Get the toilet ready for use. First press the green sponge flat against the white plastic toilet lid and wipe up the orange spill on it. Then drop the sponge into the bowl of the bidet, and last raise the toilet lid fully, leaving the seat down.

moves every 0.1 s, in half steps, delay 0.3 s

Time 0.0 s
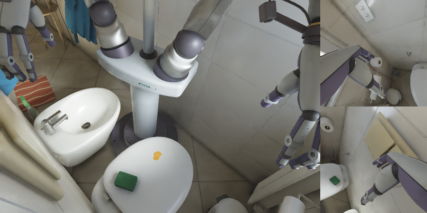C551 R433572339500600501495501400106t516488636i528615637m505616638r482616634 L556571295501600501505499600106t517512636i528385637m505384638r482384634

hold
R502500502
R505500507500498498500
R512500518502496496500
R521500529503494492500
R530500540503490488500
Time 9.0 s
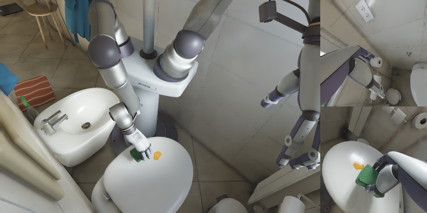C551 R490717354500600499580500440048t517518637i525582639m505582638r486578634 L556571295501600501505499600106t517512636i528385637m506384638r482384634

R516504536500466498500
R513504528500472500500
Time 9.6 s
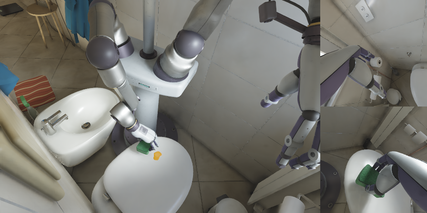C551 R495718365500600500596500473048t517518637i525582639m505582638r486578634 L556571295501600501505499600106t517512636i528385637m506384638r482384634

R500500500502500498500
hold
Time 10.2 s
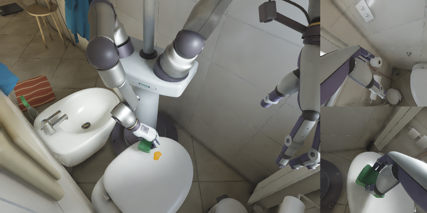C551 R496719366500600500597500476048t517518637i525582639m505582638r486578634 L556571295501600501505499600106t517512636i528385637m505384638r482384634

R500538500
R500546500
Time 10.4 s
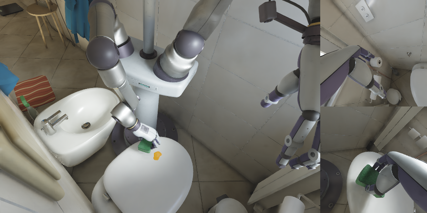C551 R496719366500600500597500476048t517518637i525582639m505582638r486578634 L556571295501600501505499600106t517512636i528385637m506384638r482384634

R498542500
R500532500
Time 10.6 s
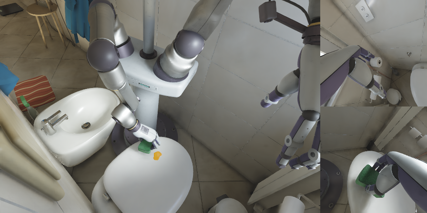C551 R496721366500600500597500476048t517518637i525582639m505582638r486578634 L556571295501600501505499600106t517512636i528385637m505384638r482384634

R516516498
R534506498
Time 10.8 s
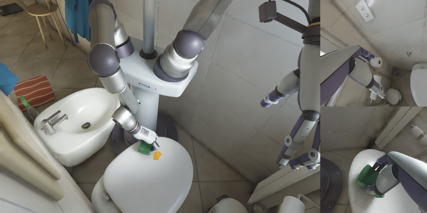C551 R496726366500600500597500476048t517518637i525582639m506582638r486578634 L556571295501600501505499600106t517512636i528385637m506384638r482384634

R546502499t499509499i500497499
R552502500
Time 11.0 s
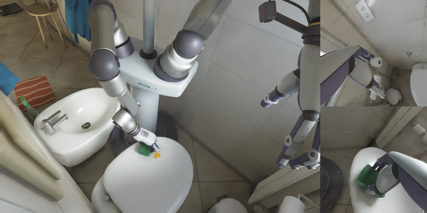C551 R496730366500600500597500476048t517518637i525582638m505582638r486578634 L556571295501600501505499600106t517512636i528385637m505384638r482384634

R555502498
R555502496t500510500i500497500m500498500
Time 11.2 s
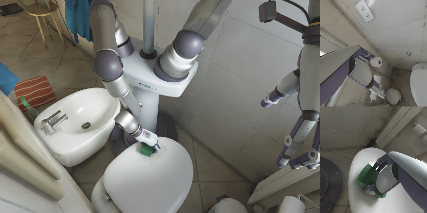C551 R499730366500600500597500476048t517517637i525581638m506582638r486577634 L556571295501600501505499600106t517512636i528385637m506384638r482384634

R555500492t500510499
R553500490
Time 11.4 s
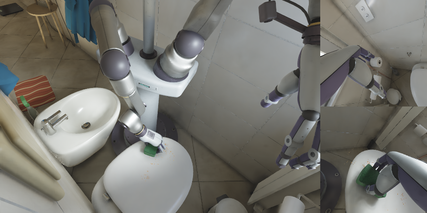C551 R504730366500600500597500476047t517518637i525580638m505582638r486577634 L556571295501600501505499600106t517512636i528385637m505384638r482384634

R552502486t500508499i500498500
R552502484m500499499
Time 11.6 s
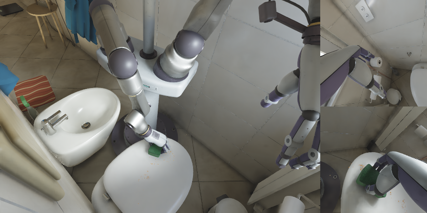C551 R510730366500600500597500476046t517518637i525580638m505581638r486577634 L556571295501600501505499600106t517512636i528385637m505384638r482384634

R549500479t499506500i500499500
R541500473
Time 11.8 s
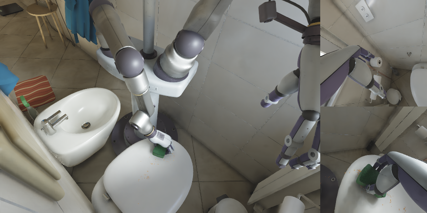C551 R517730364499600500597501476045t517519637i525580638m505581638r486577634 L556571295501600501505499600106t517512636i528385637m505384638r482384634

R513502461
R477502451t499507499m500499500
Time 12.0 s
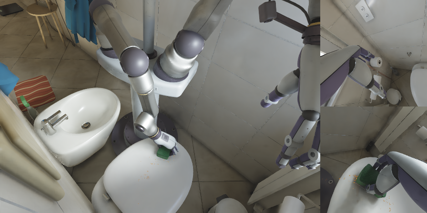C551 R521730363500600500597501476045t517519637i525580638m506581638r486577634 L556571295501600501505499600106t517512636i528385637m506384638r482384634

R453502452t499506499
R440502461
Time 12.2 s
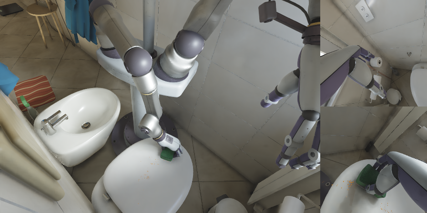C551 R526730360499600500597501476046t517518638i525581638m506581638r486577634 L556571295501600501505499600106t517512636i528385637m506384638r482384634

R435502470m500499500
R432502476
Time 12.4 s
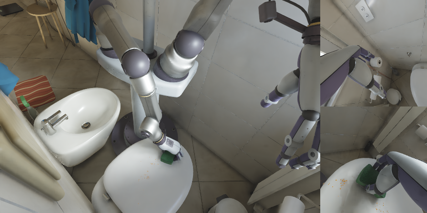C551 R524730355500600500597500476046t517519638i525581638m506581638r486578634 L556571295501600501505499600106t517512636i528385637m505384638r482384634

R437502473
R445500468
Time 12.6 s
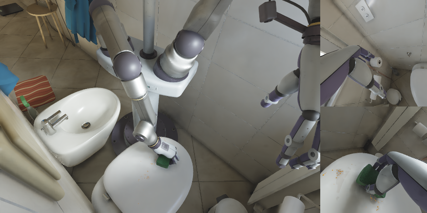C551 R517730350500600500597500476046t518519637i525582638m505582638r486578634 L556571295501600501505499600106t517512636i528385637m506384638r482384634

R465476476
R483450486
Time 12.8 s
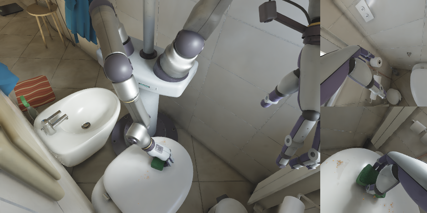C551 R511730347500600500597500476046t517519637i525582638m505582638r486578634 L556571295500600501505499600106t517512636i528385637m505384638r482384634

R487436472
R480436449
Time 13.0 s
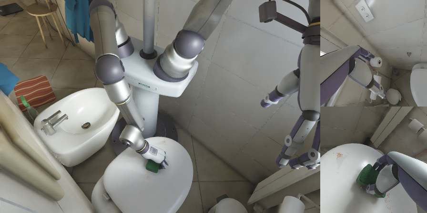C551 R506730344500600500597500476047t518519637i525582638m505582638r486578634 L556571295500600501505499600106t517512636i528385637m506384638r482384634

R475444437
R475452435
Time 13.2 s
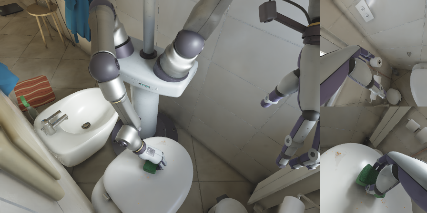C551 R504725342500600500597500476047t517518637i525582638m506582638r486578634 L556571295501600501505499600106t517512636i528385637m505384638r482384634

R480466447
R486478466
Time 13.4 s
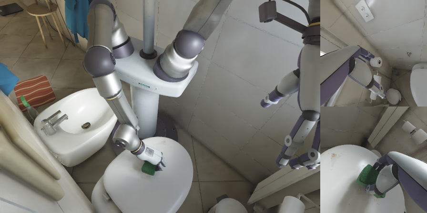C551 R502718337500600500597500476047t517518637i525582638m506582638r486578634 L556571295501600501505499600106t517512636i528385637m506384638r482384634

R492488483
R497496494
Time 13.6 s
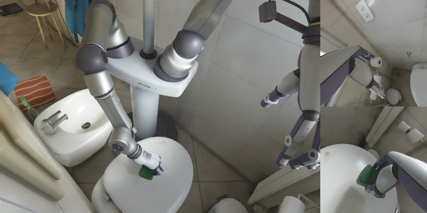C551 R499713330500600500597500476047t517518637i525582638m506582638r486578634 L556571295501600501505499600106t517512636i528385637m505384638r482384634

hold
hold
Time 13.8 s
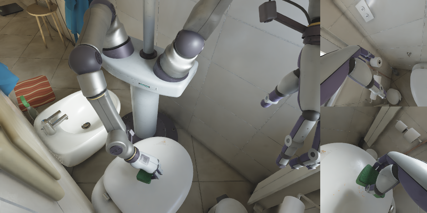C551 R498710326500600500597500476047t517518637i525582638m506582638r486578634 L556571295501600501505499600106t517512636i528385637m505384638r482384634

hold
hold
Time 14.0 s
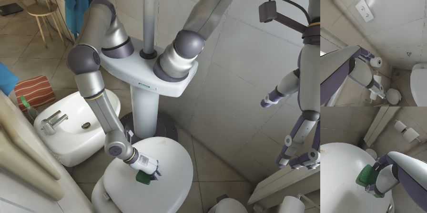C551 R497710325500600500597500476047t517518637i525582638m506582638r486578634 L556571295501600501505499600106t517512636i528385637m505384638r482384634

hold
hold
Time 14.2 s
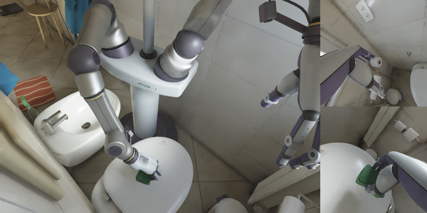C551 R497710325500600500597500476047t517518637i525582638m506582638r486578634 L556571295501600501505499600106t517512636i528385637m505384638r482384634

hold
hold
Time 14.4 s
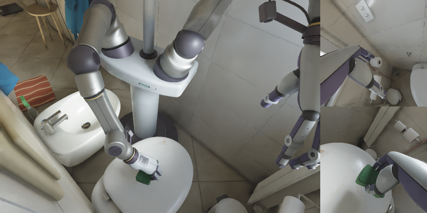C551 R497710325500600500597500476047t517518637i525582638m506582638r486578634 L556571295501600501505499600106t517512636i528385637m505384638r482384634

hold
R509504513500496500500
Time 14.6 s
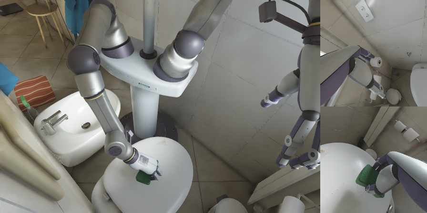C551 R498710325500600500597500476047t517518637i525582638m505582638r486578634 L556571295501600501505499600106t517512636i528385637m505384638r482384634

R517508530500494500500
R526514551500494500500
